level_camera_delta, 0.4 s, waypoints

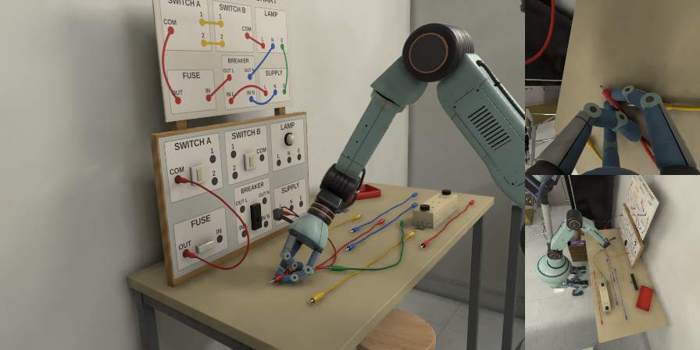R 19 413 837, -59 71 -39, 59 71 40, 17, tips 0 28 99, 11 1 144, -11 1 143. Base. Camera 425, -1 21 98, 100 6 0

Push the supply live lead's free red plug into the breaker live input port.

R497463514512525496485t500500501i484497491m515498493
